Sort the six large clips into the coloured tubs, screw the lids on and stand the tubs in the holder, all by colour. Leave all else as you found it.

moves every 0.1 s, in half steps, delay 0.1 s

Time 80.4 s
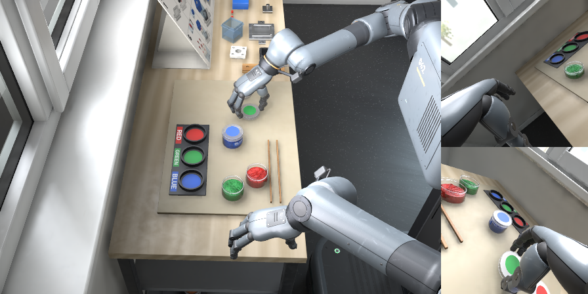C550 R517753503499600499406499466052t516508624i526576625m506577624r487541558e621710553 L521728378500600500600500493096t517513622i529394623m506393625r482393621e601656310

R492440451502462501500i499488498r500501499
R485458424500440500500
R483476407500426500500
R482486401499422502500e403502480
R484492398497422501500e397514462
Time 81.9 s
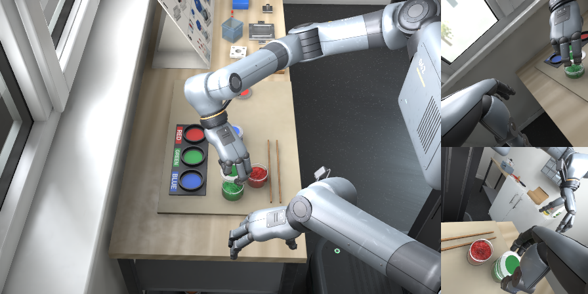C550 R505742435501600499559499419052t516508624i526576625m506577624r487542557e553703511 L520728378500600500600500493096t517513622i529394623m506393625r482393621e601657310

R499508495500494500500
R499508502
hold
hold
hold
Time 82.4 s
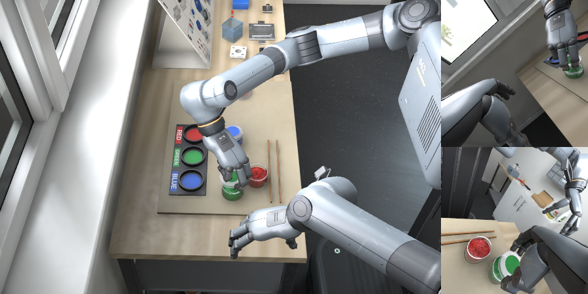C550 R505743434501600499561499421052t516508624i526576625m506577624r487542557e552703510 L521728378500600500600500493096t517513622i529394623m506393625r482393621e601657310

R500500500
R502506501500500504500
R503518502498500511500
R507524504498500515500
R508522502500500516500
R506516501499500513500
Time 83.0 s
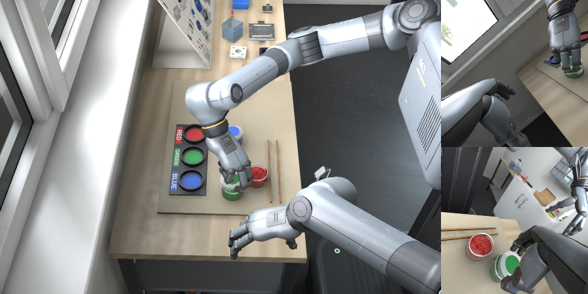C550 R505747435493600498561503421052t516508624i526576625m506577624r487542557e555706513 L521728378500600500600500493096t517513622i529394623m506393625r482393621e601657310

R503510499
R498506499
R494506499
R491504499
R490504501
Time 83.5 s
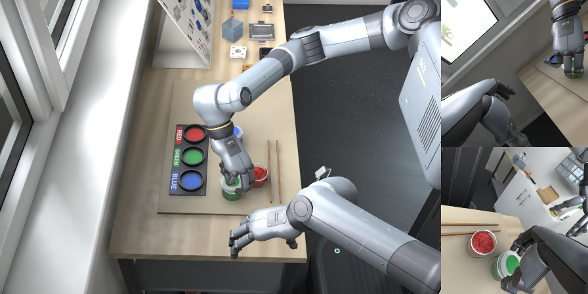C550 R505749435488599498561505421052t516507624i526576625m506577624r487542557e555706513 L521728378500600500600500493096t517513622i529394623m506393625r482393621e601657310

R490504501
R488504500
R488504500502500497500
R492506502503500490500
R493510500501502487500
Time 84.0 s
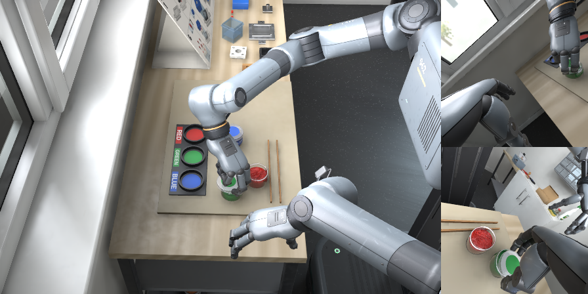C550 R503749435490600498561504421052t516508624i526576625m506577624r487542557e554705511 L521728378500600500600500493096t517513622i529394623m506393625r482393621e601657310

R493512500500502484500
R496514502501516487500
R497516501501542494500
R499516502501572498500
R498516503501598498500
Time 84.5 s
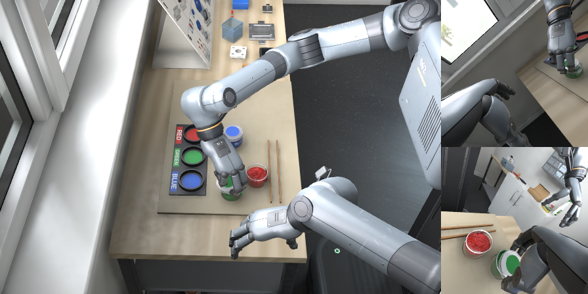C550 R503749434499600498544499410052t514508623i526576625m506577624r487542557e557708514 L521728378500600500600500493096t517513622i529394623m506393625r482393621e601657310

R497516505501614498500t506526497r500501499
R498518503499618497500
R501518503499618497500
R501518503499618497500e560564489
R501518503499618497500t504526497m500489498
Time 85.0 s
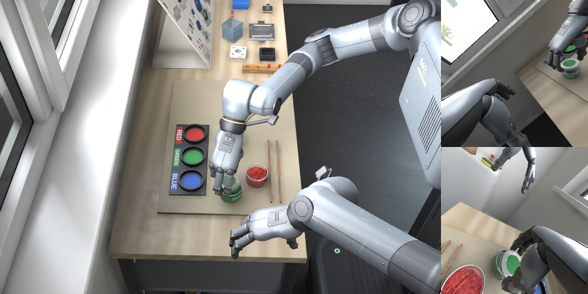C550 R502749434498600498445498416052t514508623i526576625m506577624r486543556e572720522 L521728378500600500600500493096t517513622i529394623m506393625r482393621e601656310

R501518503502618497500
R498518503502618497500
R498520503502618497500
R500518504502610497500
R502518504502592497500
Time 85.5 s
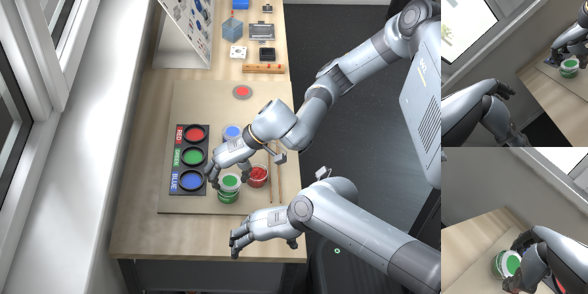C550 R502749434497600499400497507052t512508623i526576625m506577624r486543556e577732501 L521728378500600500600500493096t517513622i529394623m506393625r482393621e601656310

R503518502502562497500
R503518502502528497500
Rt507526497
R502518501502504497500
hold
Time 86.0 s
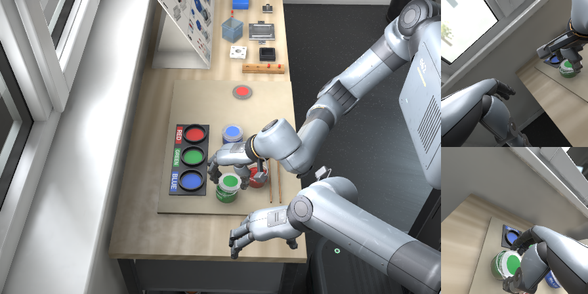C550 R502749434496600500409497542052t513508623i526576625m506577624r486543556e576733493 L521728378500600500600500493096t517513622i529394623m506393625r482393621e601656310

hold
R501512503
R497502501
R497498498
R499502497
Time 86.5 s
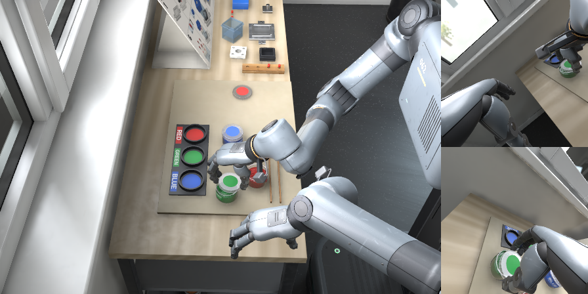C550 R502749434497600500409497542052t515508623i526576625m506577624r486543556e576732492 L521728378500600500600500493096t517513622i529394623m506393625r482393621e601657310

R504504498
R505504499
R504504500
R502504504
Rt501525497m500488497
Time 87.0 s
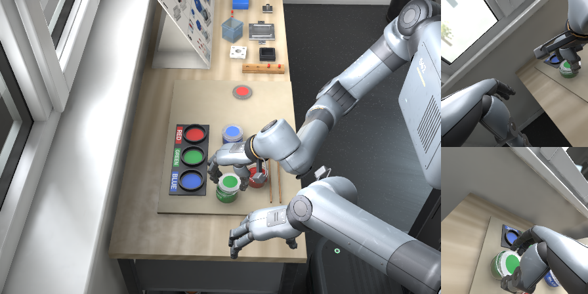C550 R502749434497600500410498543052t517508624i526576625m506577624r486543556e576733492 L521728378500600500600500493096t517513622i529394623m506393625r482393621e601656310

R498504503
R496504502
R496504500
hold
R501504498
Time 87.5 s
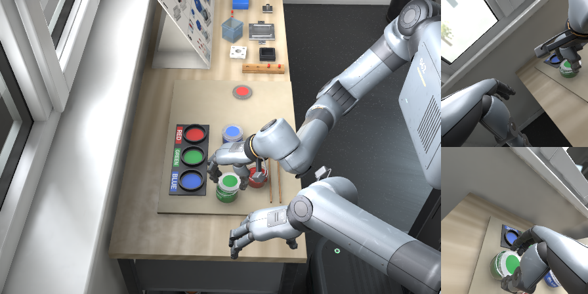C550 R502749435498600500410498543052t516508623i526576625m506577624r486543556e576732492 L521728378500600500600500493096t517513622i529394623m506393625r482393621e601656310

hold
hold
R500490500500482500500e490492524
R500482500501460498500t501525497e490490545
R499482502498438499500e497490561
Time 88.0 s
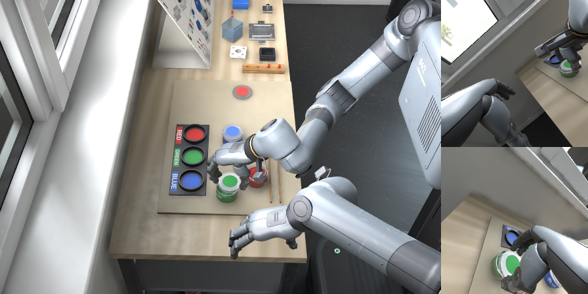C550 R502747434498600500406498534052t515508623i526576625m506577624r486543556e575731497 L521728378500600500600500493096t517513622i529394623m506393625r482393621e601656310

R501488503498422499500e504490572
R501492503500414500500e502484575
R500492500499412502500e498478571
R500492500497412501500
R500492500498412499500
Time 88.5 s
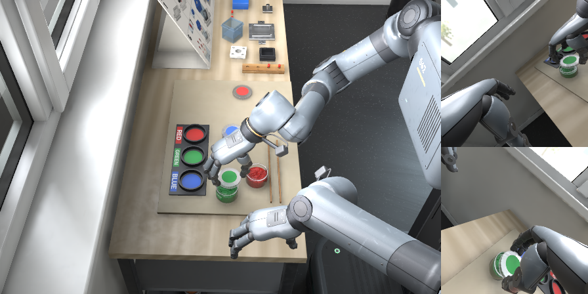C550 R502745434499600499408499461052t514508623i526576625m506578625r486543556e574726515 L521728378500600500600500493096t517513622i529394623m506393625r482393621e601657310

R500492500498412499500
R499494502497412501500
R499494502497412501500
R498492499498412499500
R498492499500410500500
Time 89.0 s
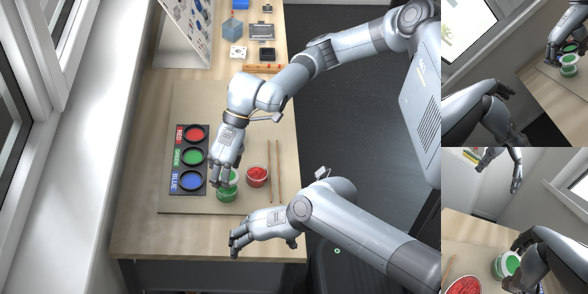C550 R502743435500600499465499406052t514508623i526576625m506578625r486543556e566714522 L521728378500600500600500493096t517513622i529394623m506393625r482393621e601657310

R498492499500410500500
R500494500498412499500
R500494500498414499500
R501500498498426499500
R501504498500446500500
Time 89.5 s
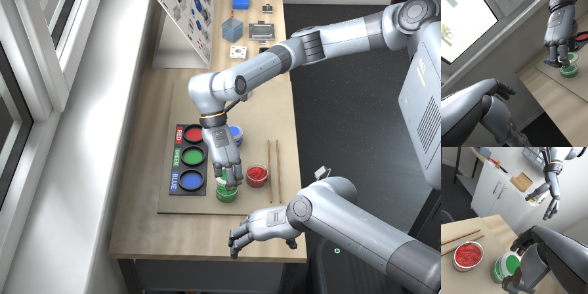C550 R502742435501600498545498410052t514508623i526576625m506578625r486543556e553704510 L521728378500600500600500493096t517513622i529394623m506393625r482393621e601657310

R500508500500470500500
R500508500
R501506503
hold
R500500500t501525497m500487496
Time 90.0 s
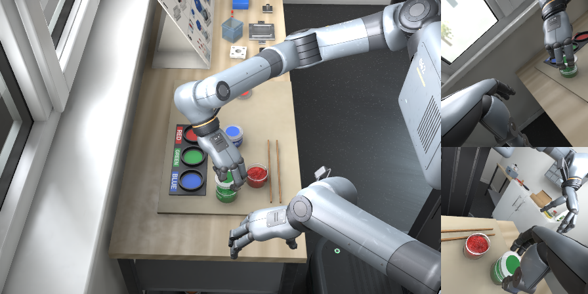C550 R502744435502600498561497421052t514508623i526576625m506578625r486543556e551703507 L521728378500600500600500493096t517513622i529394623m506393625r482393621e601657310

hold
R500502500501500503500e499494506
R500510500498500508500
R502518501492500514500
R502522504489500515500
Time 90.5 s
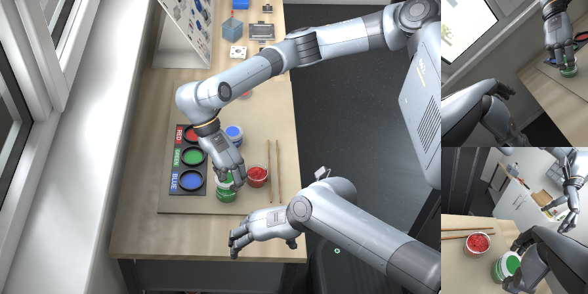C550 R502745434498600497561499421052t513508623i526576625m506578624r486543556e553704510 L521728378500600500600500493096t517513622i529394623m506393625r482393621e601656310

R504520505490500513500
R502514504
R501508498
R498504496
R496504495500500500500
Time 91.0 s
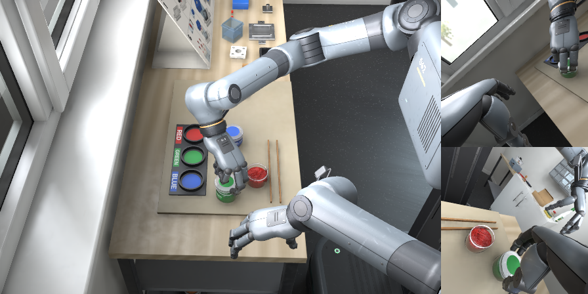C550 R502749435491599492561499421052t513508623i526576625m506577624r486543556e555707512 L521728378500600500600500493096t517513622i529394623m506393625r482393621e601656310

R495502497
R493502496
R494506494503500495500
R496508495508500491500t504525497
R497510498510500487500
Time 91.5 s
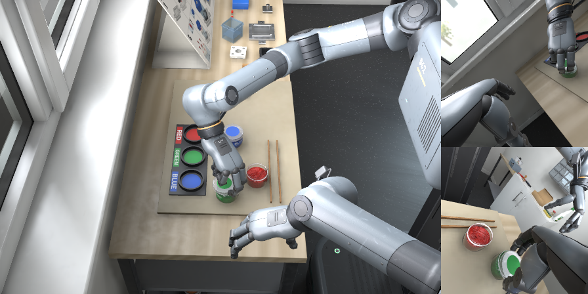C550 R501749434493600493561499421052t513508623i526576625m506577624r486543556e553705509 L521728378500600500600500493096t517513622i529394623m506393625r482393621e601656310

R497512498510504487500
R498514499507530492500
R500516500503558495500
R501518503501586498500
R498518503501608498500
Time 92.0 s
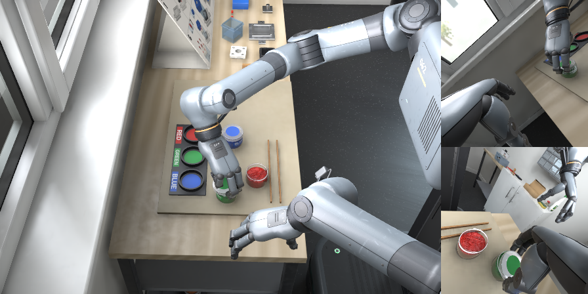C550 R501749433500600499536499407052t512507623i526575625m506576623r486543556e557709514 L521728378500600500600500493096t517513622i529394623m506393625r482393621e601656310

R498518503501616498500
R497516505501618498500t507527497m500489497
R500516504501618498500e561560506
R499516506501618498500e556568472
R498518503501618498500
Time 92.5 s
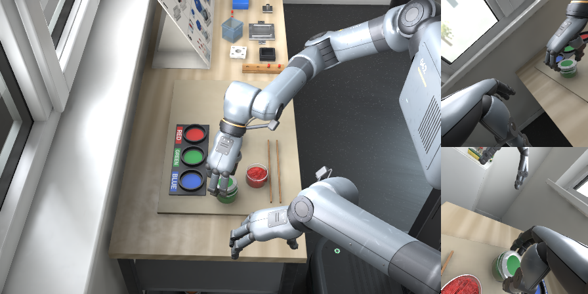C550 R501750433499600499437498423052t513507623i526575624m506577623r486543556e572722519 L521728378500600500600500493096t517513622i529394623m506393625r482393621e601656310

R498518503501620498500
R500518504501620498500
R500518504502616497500
R501518505504600498500e493512413
R502518504504578498500e480492444
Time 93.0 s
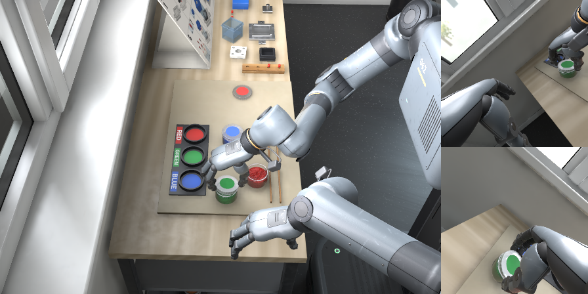C550 R500750433497600499402498517052t514508623i526576625m506577623r486543556e575732497 L521728378500600500600500493096t517513622i529394623m506393625r482393621e601657310

R501516503504544498500e480488474
hold
R501516503501506498500
hold
R501516503501502498500t507526498m500488499
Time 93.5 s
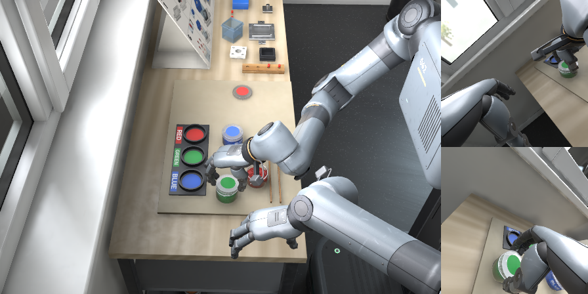C550 R500750433497600500410497543052t512508623i526576625m506577623r486543556e573730494 L521728378500600500600500493096t517513622i529394623m506393625r482393621e601656310

hold
R499506502
R497498501
R499500497
R502502497
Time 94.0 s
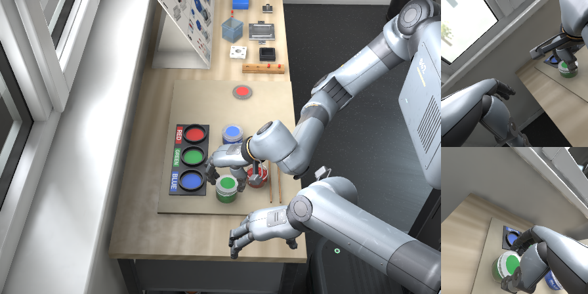C550 R500749433498600501410498543052t516508624i526576625m506577625r486543556e572730493 L521728378500600500600500493096t517513622i529394623m506393625r482393621e601657310

R504504498
R504502500
R503502502t502525497m500487496
R501502505
R500502504
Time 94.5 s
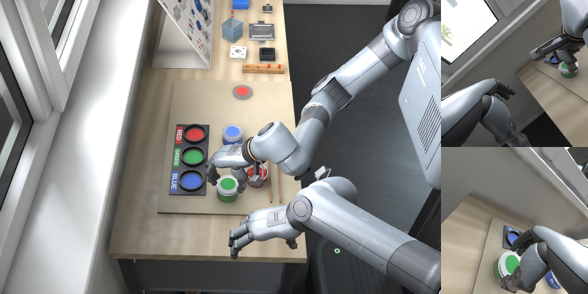C550 R501749433498600501410498543051t517509624i526576625m506577625r486543556e572730493 L521728378500600500600500493096t517513622i529394623m506393625r482393621e601656310

R498504503
R496504502t500525497
R496502500
R498502499
R503502499
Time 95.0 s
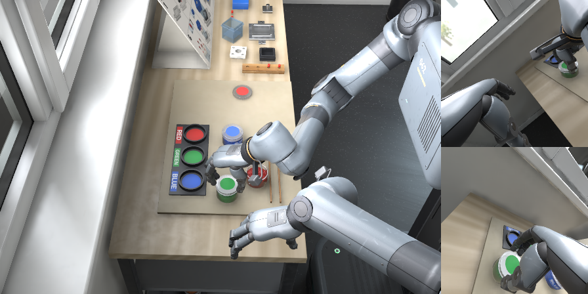C550 R500749433498600501410498543051t516508624i526576625m506577625r486543556e572730493 L521728378500600500600500493096t517513622i529394623m506393625r482393621e601656310

hold
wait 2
R500500500t500513499i500494499m500494498
Rt501500500i500499500m500499500
Rt500499500i500501500m500501500
Rt500499500i500502500m500501500
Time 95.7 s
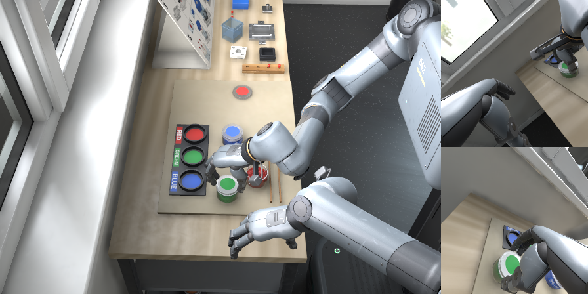C550 R500749433498600501410498543055t516506624i526577625m506578625r486543556e572730493 L521728378500600500600500493096t517513622i529394623m506393625r482393621e601656310

Rt500499500i500502500m500502500
R501500498500496500500t500498500i500503500m500503500
R500500500500472500500t500493500i501511500m500511500r500498504
R500500500500442500500t500495500m500509500r500497506
R501502503500414500500t501499500r500498507
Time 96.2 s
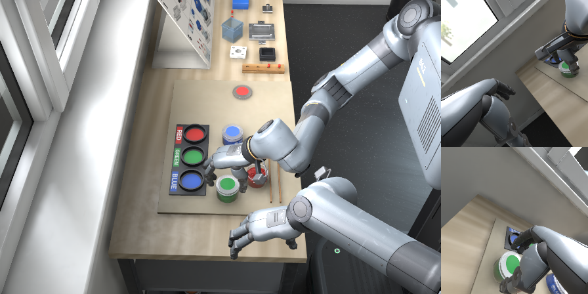C550 R500749433498600501403498523070t516501624i527587625m506588625r487541560e573730499 L521728378500600500600500493096t517513622i529394623m506393625r482393621e601656310

R501500503498396499500t501503500r500499506e503478597
R502498501498386499500r500500504
R500498500499384502500t500502500
R500498500499384502500r500500501
R500498500498386499500r500500501
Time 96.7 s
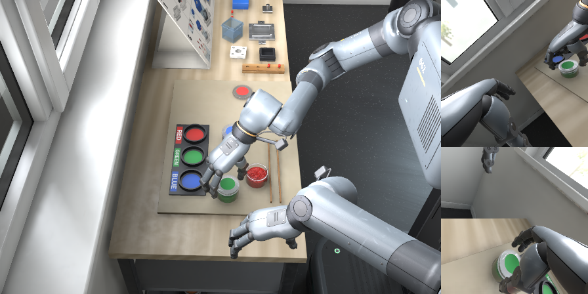C550 R501750433499600501431500428069t517504624i527589625m506589625r487540566e571720521 L521728378500600500600500493096t517513622i529394623m506393625r482393621e601656310

R499498502498386499500
R499498502498384499500e445446484
R498496499498384499500
R499496497497388498500
R501500498498402499500
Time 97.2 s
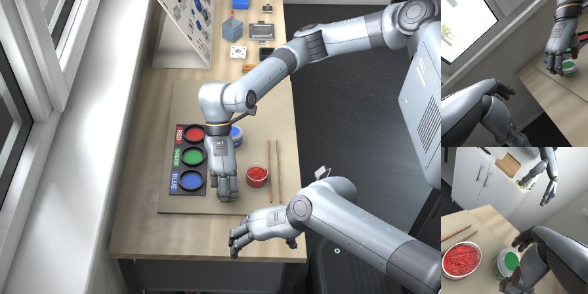C550 R500750433500600499529499404069t517504624i527589625m506589625r487540567e556706515 L521728378500600500600500493096t517513622i529394623m506393625r482393621e601656310

R501506498498424499500
R501506498501458498500
R502504501501486498500
R502502501
hold
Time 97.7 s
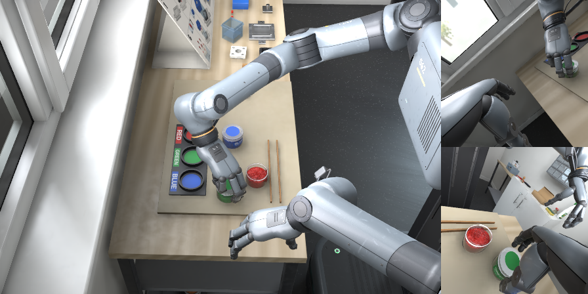C550 R501751433501600499561498421069t517504624i527589625m506589625r487540567e551702506 L521728378500600500600500493096t517513622i529394623m506393625r482393621e601656310

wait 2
R500500500t500505500i500495500m500494500
Rt500511500i499490500m500489500
Rt500512500i499489500m500488500
Rt500505500i499489500m500489500
Rt501504500i500498500m500499499
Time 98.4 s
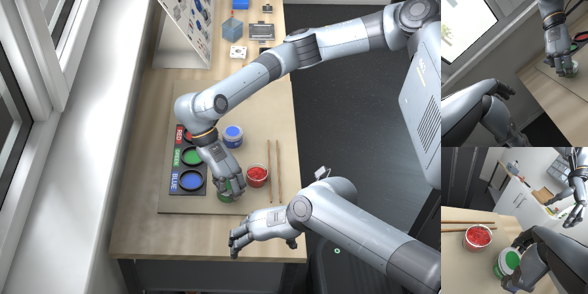C550 R501751433501600499560498420054t516510624i527582625m506580625r487540567e551702506 L521728378500600500600500493096t517513622i529394623m506393625r482393621e601656310

Rt501517498i500495499m500496498r500500497
Rt502530495i499490498m500492497
Rt502530495i499487498m500489497r500500497
R502500501500514500500t503530494i499483497m500484496r500500497
R503504502502542501500r500500497
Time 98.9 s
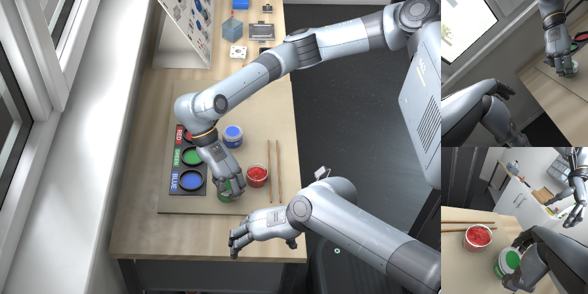C550 R501751433501600499559498420052t516513623i527582625m506580624r487540563e551703507 L521728378500600500600500493096t517513622i529394623m506393625r482393621e601656310

R502506504502570501500i499483498r500500497
R502506504500594500500r500500497
R501506503500608500500
R501506503500612500500m500485497r500501498
R502508501499612502500e560550528
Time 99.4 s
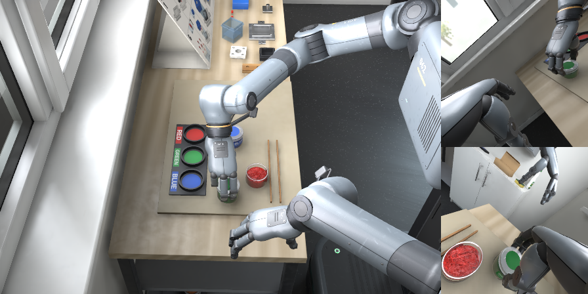C550 R501752434500600500486500401051t515512624i527581624m506579624r487540559e564711523 L521728378500600500600500493096t517513622i529394623m506393625r482393621e601656310

R500510500497612501500e556564496
R500512500498612499500t505530494r500501499
R500514500500614500500
R498518499502614501500
R498520499501614498500
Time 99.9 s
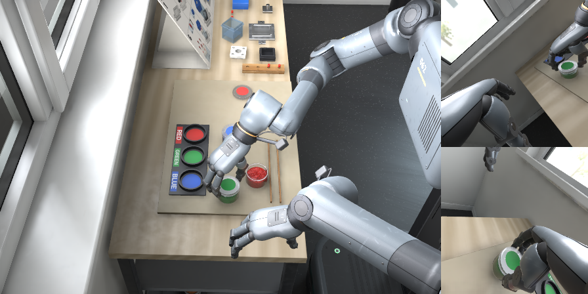C550 R501752434498600499408498462051t516511623i527580625m506578624r487542557e575727513 L521728378500600500600500493096t517513622i529394623m506393625r482393621e601656310

R498522499501614498500
R497524498501612498500t503532494i499486498r500501499e497518391
R497524498504604498500e493504398
R497524501504586498500
R497524501502558497500
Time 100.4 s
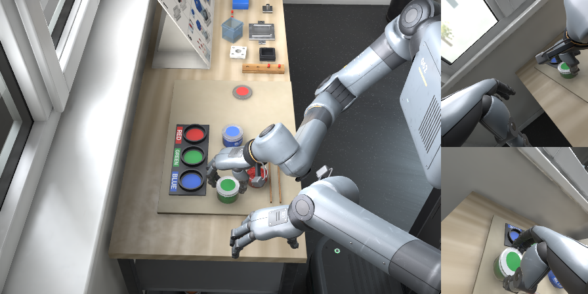C550 R501752433498600500417498556051t512510623i526579624m506578624r486543556e574731487 L521728378499600500600501493096t517513622i529394623m506393625r482393621e601656310

R497524501502526497500
hold
R497522501501502498500
hold
hold
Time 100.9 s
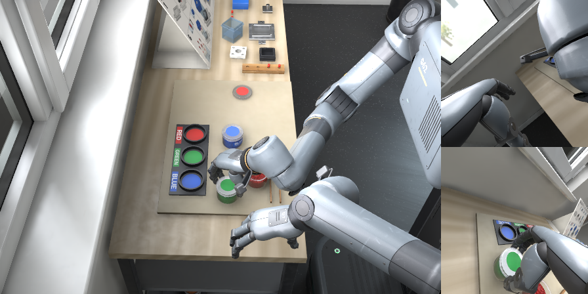C550 R501752433497600501429498570051t512510623i526579624m506578624r486543556e574731483 L521728378499600500600500493096t517513622i529394623m506393625r482393621e601657310

R498512499t503517499i499493500m500493499
R500502500t500499500i500499500m500499500
R500502500i500501500m500501500
Rt500499500i500501500m500501500
R501502498t500499500i500502500m500502500
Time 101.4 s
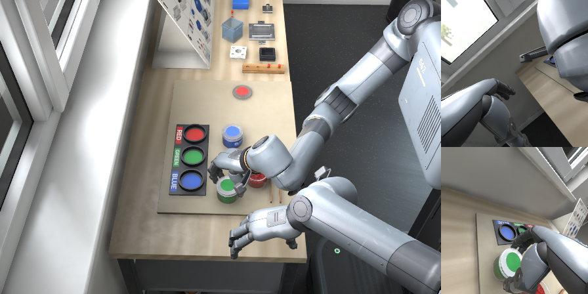C550 R501752434498600501429498571055t511508623i527580624m506579624r486543556e573731483 L520728378500600500600500493096t517513622i529394623m506393625r482393621e601657310

R501500498500494500500t500498500i500503500m500502500
R498494499501472498500t503494500i501509500m500510500r500498504
R499488502500444496500t504496500i501507500m500509500r500497506e495500555
R499486502499416497500t504499500m500506500r500498507e492492593
R502488501498396499500r500499506e497488612
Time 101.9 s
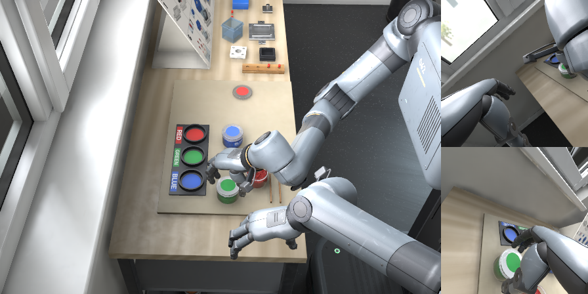C550 R501750433500600501412499547069t514503623i527588625m506589624r487541561e573730494 L521728378500600500600500493096t517513622i529394623m506393625r482393621e601656310

R502494501497388501500r500500504e502482610
R502498501497386501500t501501500
R500498500497388501500r500500501
R500498500497388501500t501500501r500500501
R500498500497388501500
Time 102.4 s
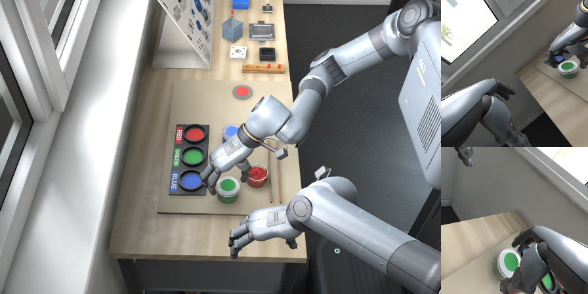C550 R502750433500600501415500448068t516504623i527589625m506589624r487540566e572722519 L521728378500600500600500493096t517513622i529394623m506393625r482393621e601656310

R500500500497386498500
R497498501497386498500
R497498501497390498500e447452476
R500502500496406500500
R501506498496428500500
